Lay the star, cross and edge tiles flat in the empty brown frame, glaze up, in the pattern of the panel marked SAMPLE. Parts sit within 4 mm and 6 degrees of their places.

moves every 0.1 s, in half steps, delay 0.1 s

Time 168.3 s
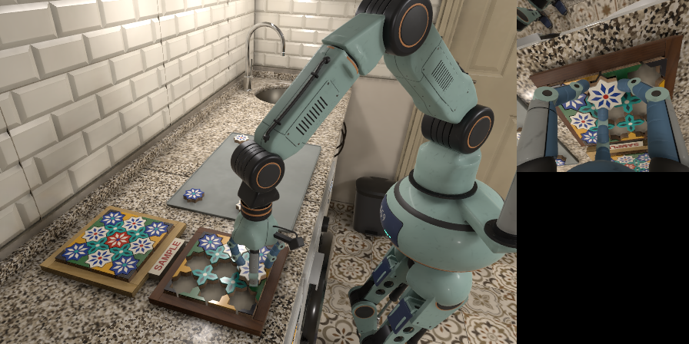C530 R501635386500600501412500453048t500469646i528516647m472516647e559517419

hold
hold
hold
Rt500504499i495497499m506497499
R500500500t500501500i500500501m501500500
Rt500498500i502501500m498501500
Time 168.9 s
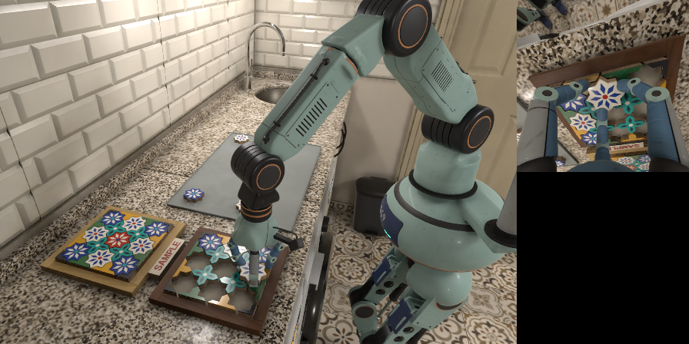C530 R501636386500600501412500453048t500468647i527516646m472515646e559518419

Rt500497500i502501500m497501500
Ri502501499
Rt500498500m499500500
Rm500501500
hold
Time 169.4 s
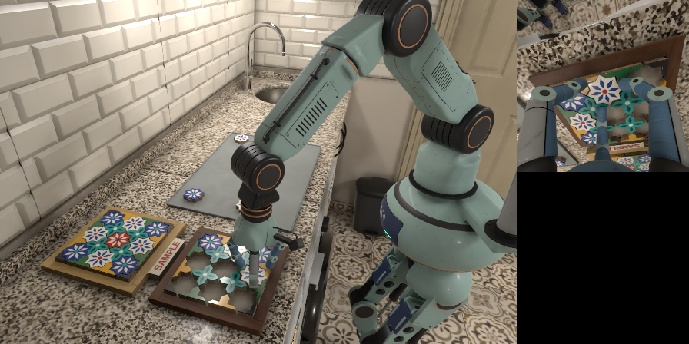C530 R501636386500600501412500453055t500464647i531518646m469517647e559518419

hold
Ri501500501
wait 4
R500494500t500497500i502502500m497502500
R500486504
R504486526
R507492552
R512494579
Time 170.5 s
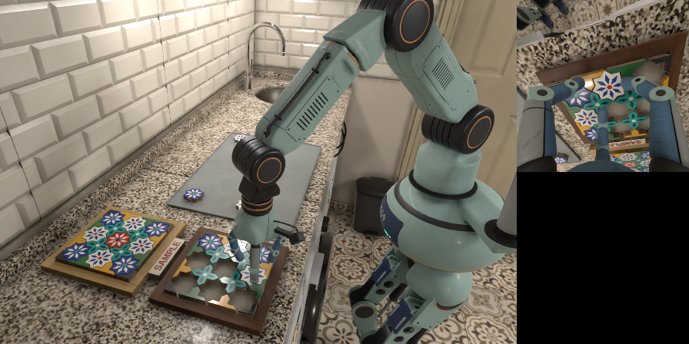C530 R502634390500600501412500453062t500461647i533519647m466519647e560516420

R515492600500502500500
R517492613
R516494611
R515496609
R514496607
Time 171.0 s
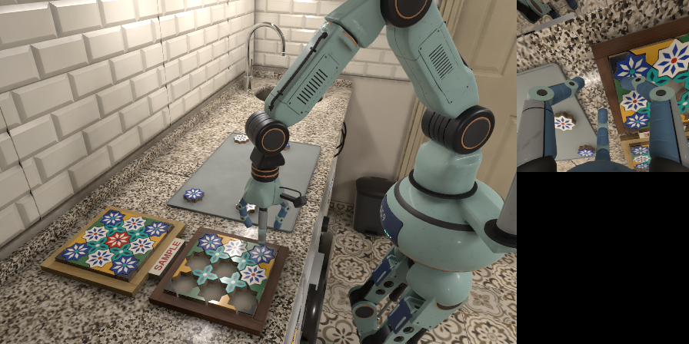C530 R506632417500600500411500454062t500461647i533519647m466519647e563507434

R515496609502502499500
R516498611
R517498608
R517498608
R515498609
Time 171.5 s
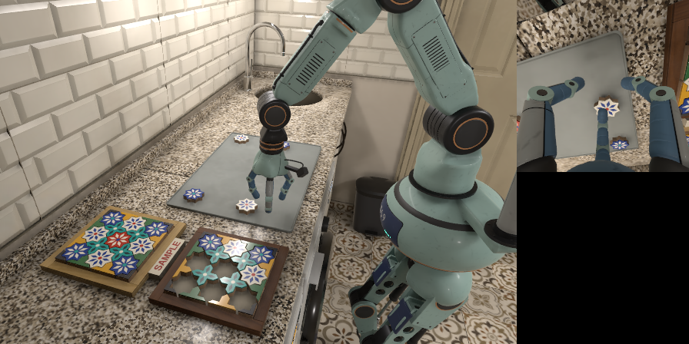C530 R511631447500600500411500455062t500461647i533520647m466519647e567503448

R516500611
R516500611502502499500
R516500611
R516500611
R515502609
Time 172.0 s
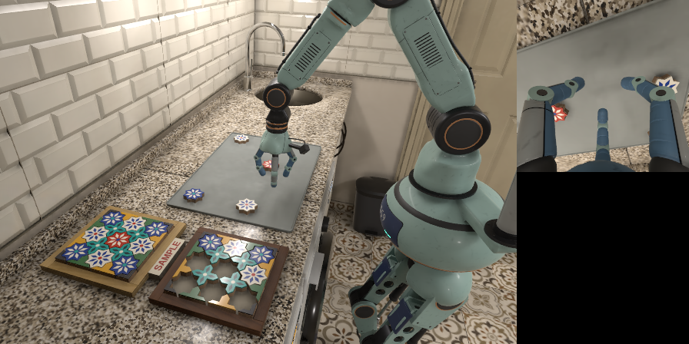C530 R516631477500600500410500456062t500461647i533520647m466519647e569501461

R517502608500502500500
R516502611
R516502611
R517504608
R517504608
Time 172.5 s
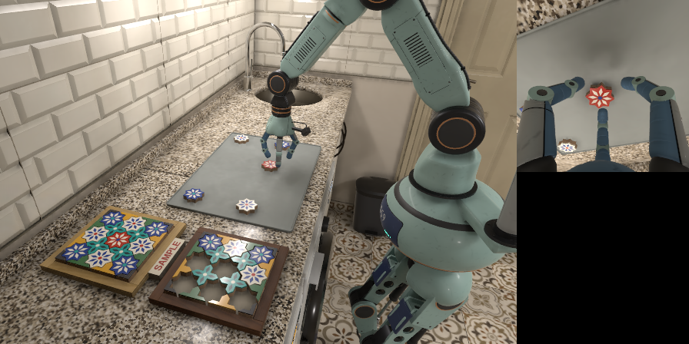C530 R521632507500600500410500456062t500461647i533520647m466519647e570504475

R516504611
R516506611502502499500
R516506606
R514508599
R512508588
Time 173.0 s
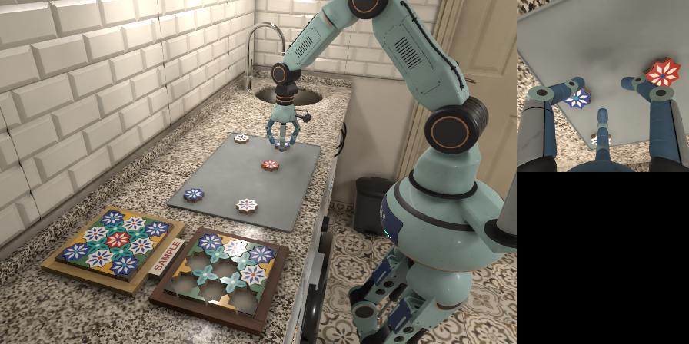C530 R525633536500600500410500457062t500461647i533520647m466519647e570510491

R510508568
R508506546
R504506523
R501508506
hold
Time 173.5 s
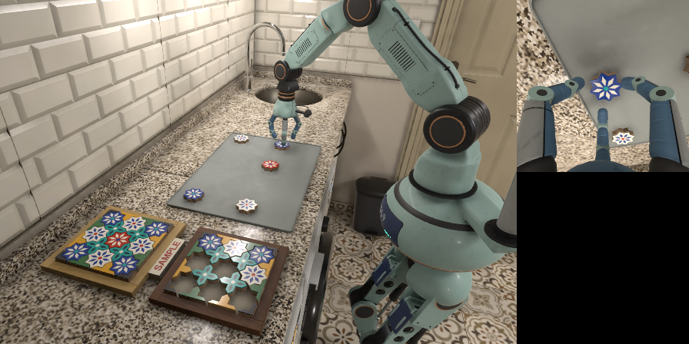C530 R527635549500600500410500457062t500461647i533520647m466519647e571516500

hold
hold
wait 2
R500508500500502500500
R499518498
R501522497
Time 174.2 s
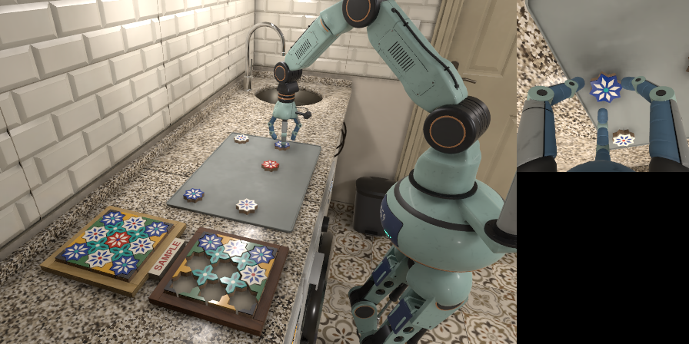C530 R527637549500600501409501458062t500461647i533520647m466519647e570517500

R502522499
R500514500
hold
hold
hold
Rt500513500i489494500m510494500
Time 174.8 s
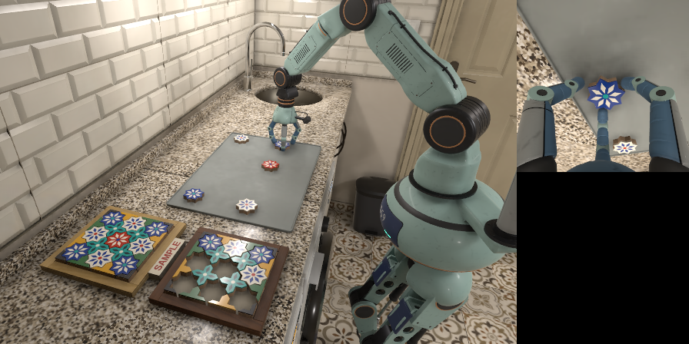C530 R527640549500600501409501458062t500461647i533520647m466519647e569519501

hold
Rt500513500i489493500m511494500
Rt500503498i497497498m503499498
Rt500506497i493495496m507496497
Rt500509496i488492494m512493495
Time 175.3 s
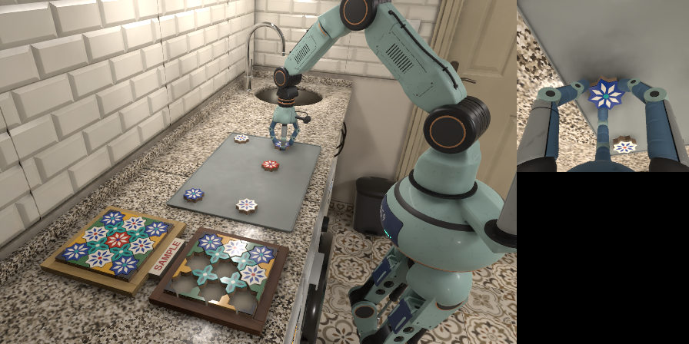C530 R527640549500600501409501458049t500469648i528517648m471517647e569519501

R500496500t500510496
R500480500
R500464496
R496462477t500509497m511492496
R492470451
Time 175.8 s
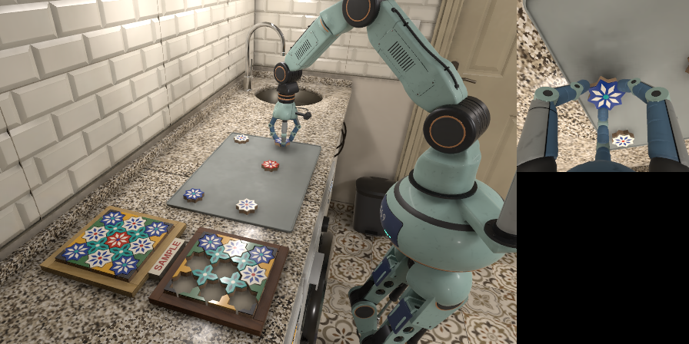C530 R527635548500600501409500458048t500469646i528516647m472517647e570516500

R488476424
R484482402
R481488397
R482492395
R483494396
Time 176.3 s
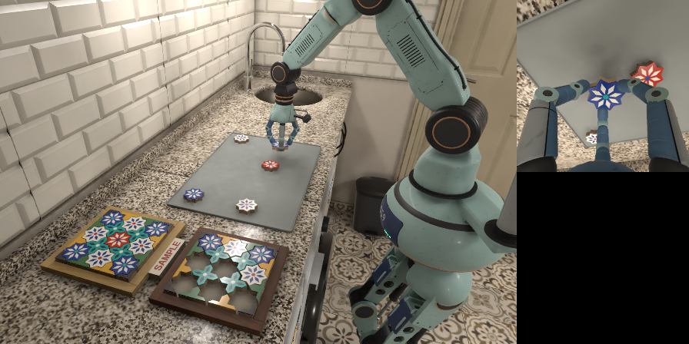C530 R523630525500600501409501458048t500469646i527516647m471516647e571508487

R483496396498498501500
R482496395
R482496395
R482496395
R481498397499498498500
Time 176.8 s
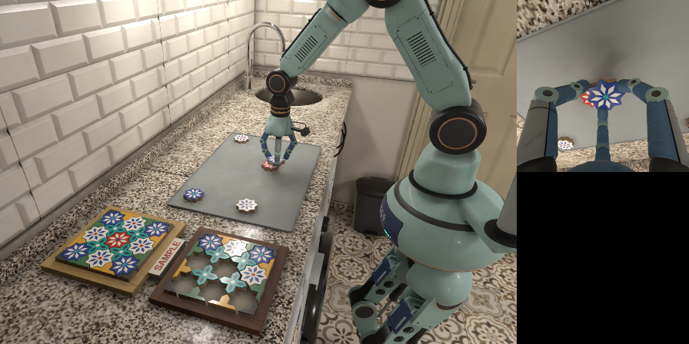C530 R518629497500600501410500457048t500469646i527516646m471516647e571502472

R483498396
R483498396
R483498396
R482500395
R482500395498498501500
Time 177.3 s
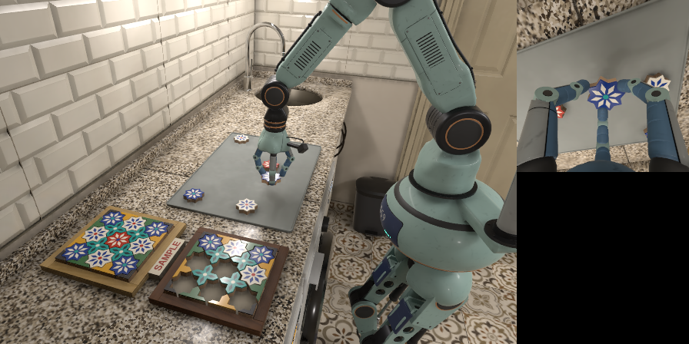C530 R513629468501600501410501456048t500469646i527516646m471516647e569501459

R482500395
R482500395
R483500396
R483500396
R482502395
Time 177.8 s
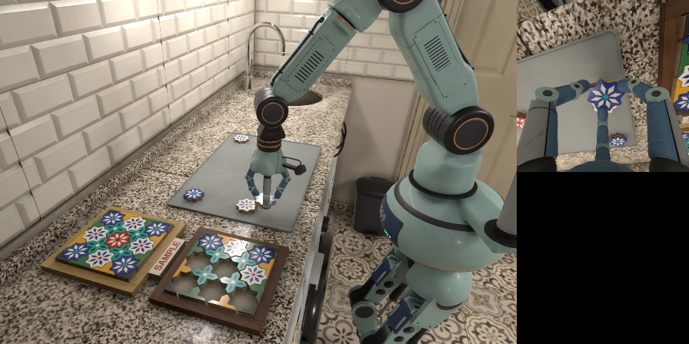C530 R508629440500600501410501456048t500469646i527516646m471516647e567502447

R483502396
R483502396498498501500
R484502394
R484504394
R483504396
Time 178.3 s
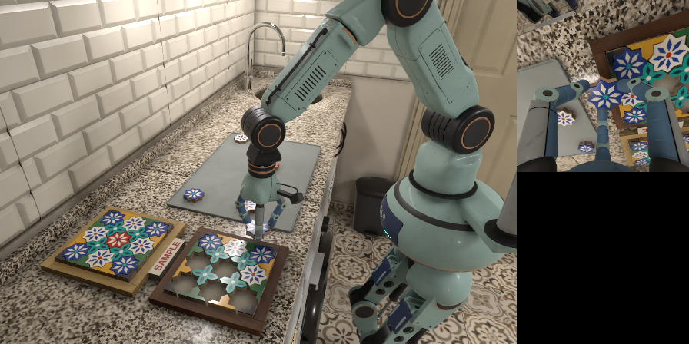C530 R504629411500600501411501455048t500469646i527516646m471516647e563507434

R481504397
R482504395500498500500
R484506398i489493496m512493495
R485508404
R488510417
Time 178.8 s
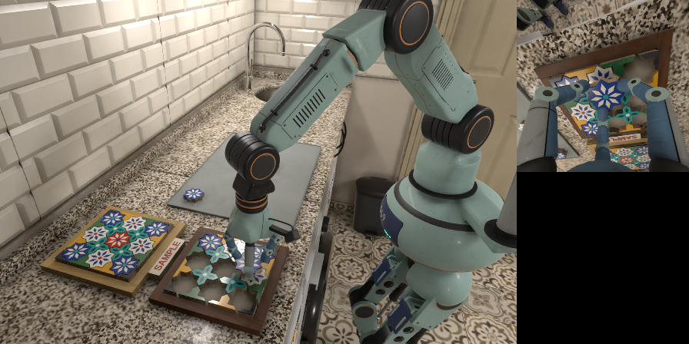C530 R499631383501600501411501454048t500469646i527516646m472516646e559516419

R490508439
R492508458
R497508479
R499508494
R500504500
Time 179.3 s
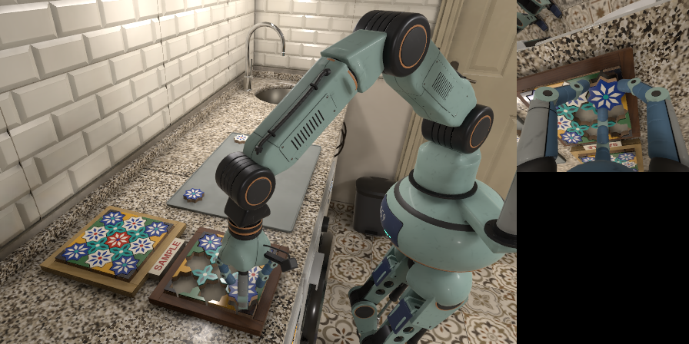C530 R496633371501600501411501454048t500469646i527516646m472516646e557524411

hold
R500500500
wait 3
R500502500
R500504500
R500508500
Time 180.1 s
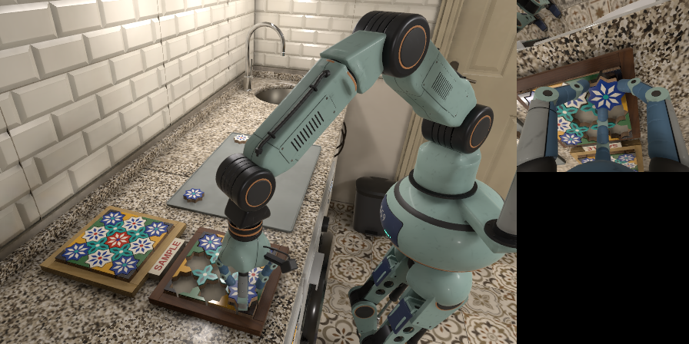C530 R496634371500600501411501454048t500469646i527516646m472516646e557525411

R500510500
R500508500
hold
R500500500
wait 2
R499500498t500505499i494496499m506496499
Rt500501500i499500500m501500500
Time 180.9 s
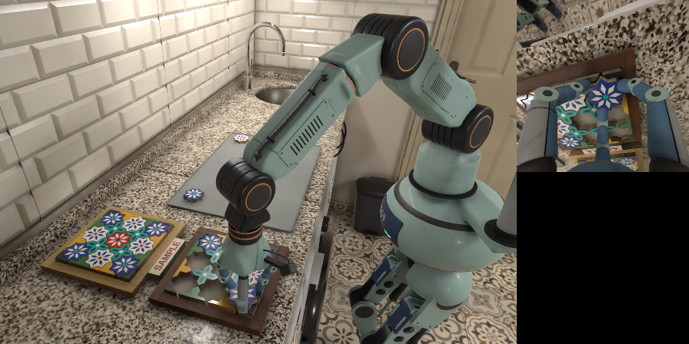C530 R496636371500600501411501454048t500469646i527516646m472516646e556526411

Rt500498500i502501500m498501500
Rt500497500i503502500m497501500
hold
Rt500498500m499500500
Rm501500500
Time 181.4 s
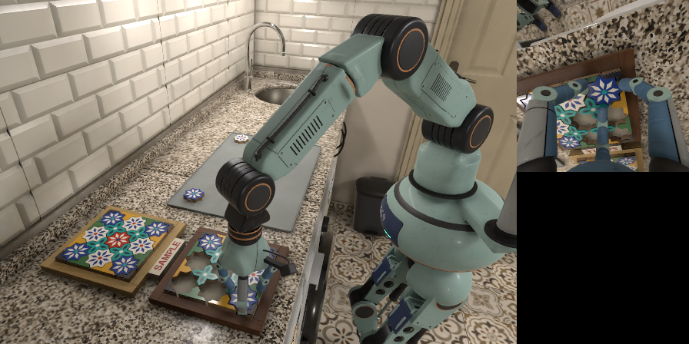C530 R496636371500600501411501454054t500466647i530518647m469517646e556526411

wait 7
R500494500t500496500i503501500m497502500
R500488504
R504488526500502500500
R505492553500504500500
R508492581500506500500
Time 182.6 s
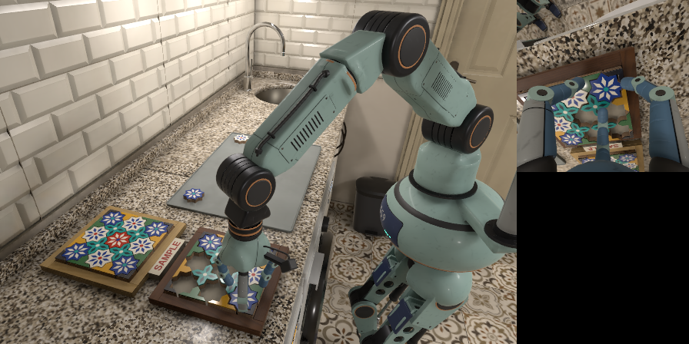C530 R497634373500600501411501454061t500461647i533519647m467519646e557524412

R512492600500508500500
R514492607500510500500
R515494609500510500500
R514494607502508499500
R512496611502508499500
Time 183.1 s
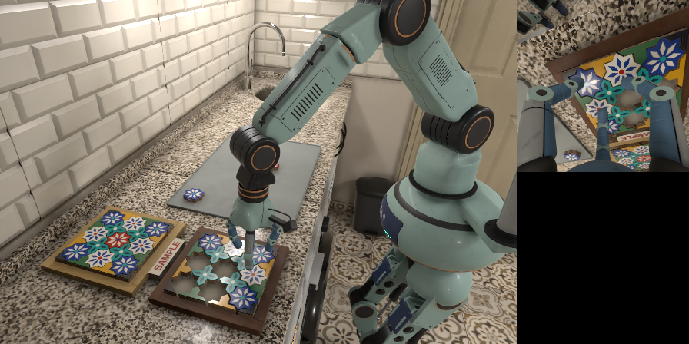C530 R500632399500600500408500461062t500461647i534519647m467519646e560513426

R513496609502508499500
R514496610502508499500
R513498609500508500500
R514500610500510500500
R513500609502510499500
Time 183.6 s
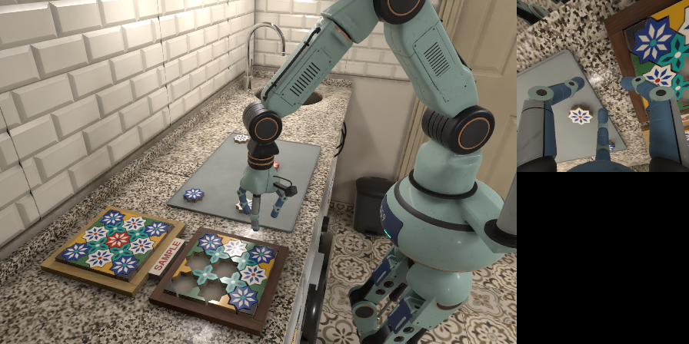C530 R504631429500600500405500469062t500461647i534519647m467519646e563506441

R514500607502508499500
R513500609502508499500
R514502610502508499500
R514504607502508499500
R514504610503510501500
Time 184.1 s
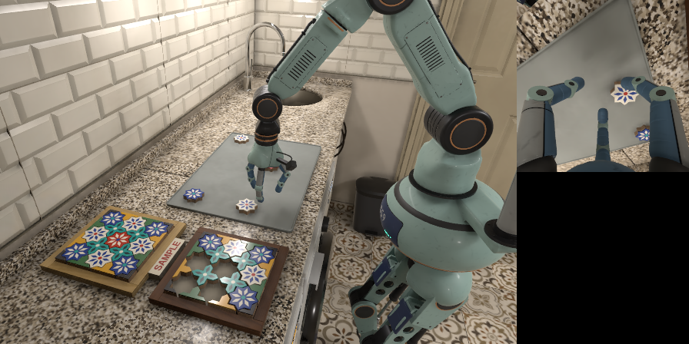C530 R508631458500600500403500476062t500461647i534519647m467519646e565504454

R514504607503508501500
R514504610500508500500
R513504609500508500500
R513506606502510499500
R513508601502510499500
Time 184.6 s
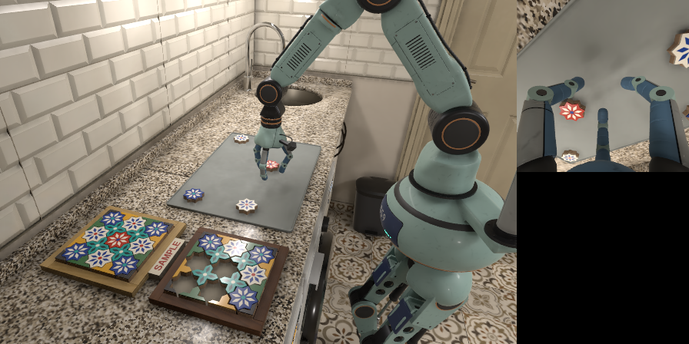C530 R512632487500600500401500484062t500461647i534519647m467519646e566505468

R510510589502508499500
R507508568503506501500
R506506545503506501500
R504506523
R501506506
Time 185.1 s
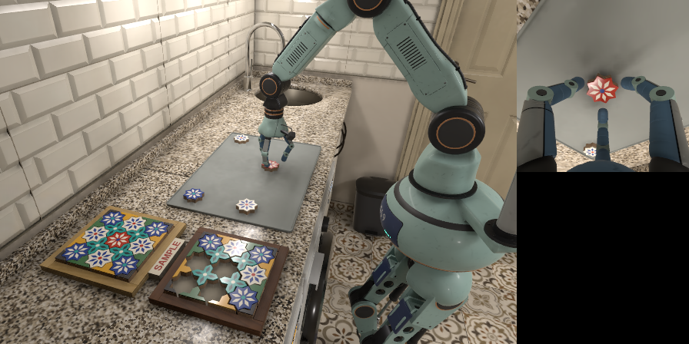C530 R515634509500600500400500492062t500461647i534519647m467519646e566508478

R500504500500500500500
R499502498
hold
hold
hold
R501510502
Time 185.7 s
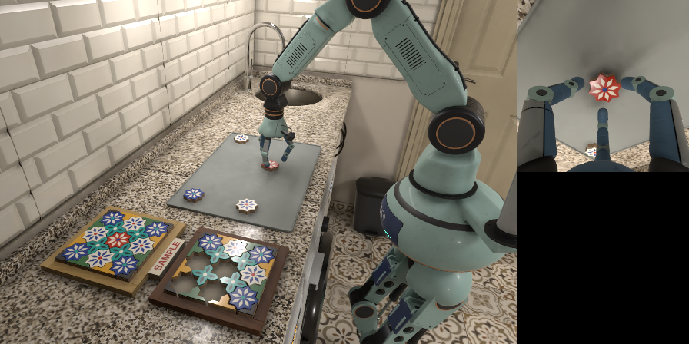C530 R515635509500600501400500492062t500461647i534519647m467519646e565509479

R503518501
R502524499
R500522500
R500514500
hold
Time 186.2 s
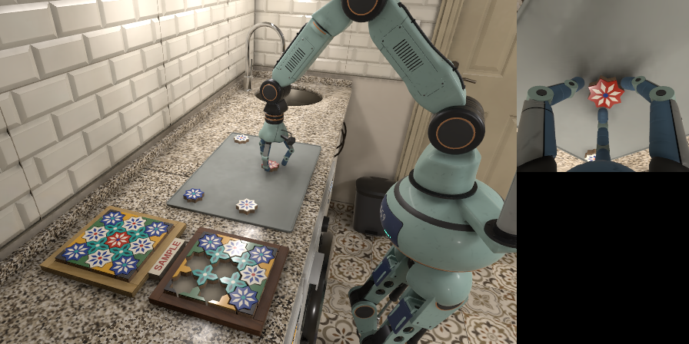C530 R515640509500600500400500492062t500461647i534519647m467519646e563511480

hold
Rt500507500i494497500m505497500
Rt500513500i489494500m510494500
Rt500513500i489494500m510494500
Rt500503500i497498500m504498500
Rt500503498i495497497m504497498
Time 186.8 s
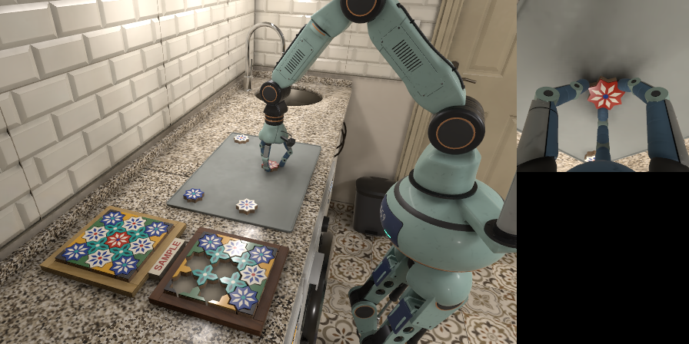C530 R515640509500600501400500492049t500469648i528517648m471517647e563511480

Rt500507496i491494495m509495496
R500498500t500510496i487492495m512493495
R500480500i488493496
R500464496500498500500
R496462477500496500500
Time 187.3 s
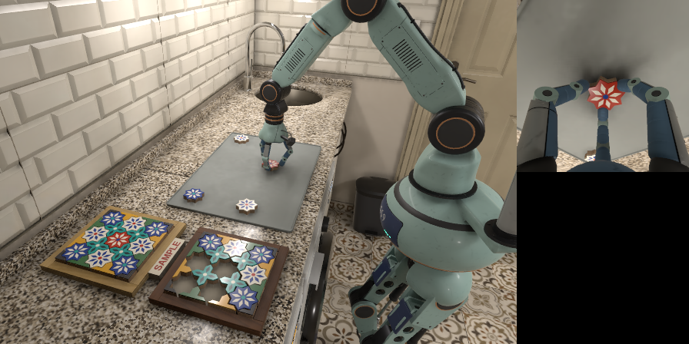C530 R515639509500600501400500492048t500469646i528516646m472516646e564510480

R488468452500494500500
R481474425500492500500
R478480406500492500500
R474486397500492500500
R476492396499490498500
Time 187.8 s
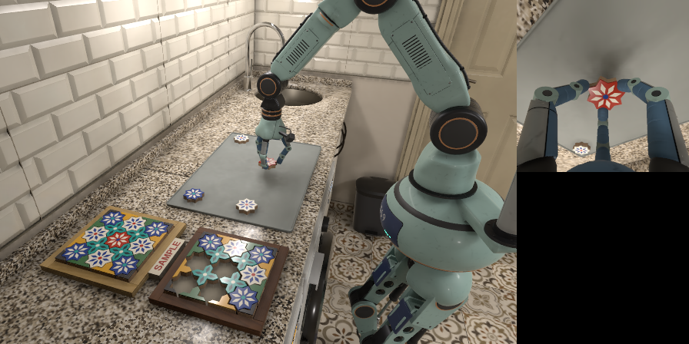C530 R512631495500600501401500486048t500469646i528516646m472516646e566505471

R475494399499490498500
R475496399498490501500
R475496399498492501500
R475498399498492501500
R475500399498490501500
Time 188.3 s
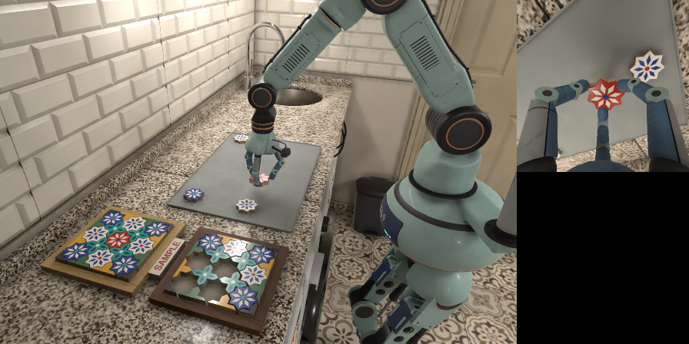C530 R505629467500600501402501478048t500469646i528516646m472516646e564504458

R476500396498490501500
R477500398500490500500
R475500399500490500500
R475500399498492501500
R477502398498492501500
